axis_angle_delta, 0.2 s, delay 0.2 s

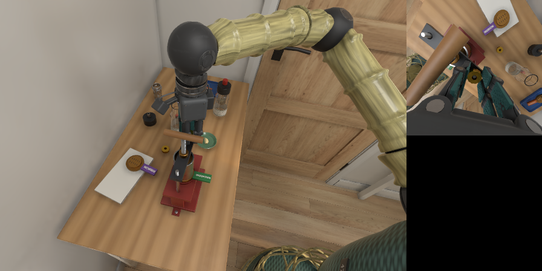R 670 -55 215, 0 0 -100, 70 -71 1, 27. Camera 489 228 628, 28 -56 -78, -85 -52 7

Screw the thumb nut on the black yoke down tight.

position: 0.0 0.0 0.0; rotation: 0.01 -0.02 -1.00 24.3; gripper: 0.0
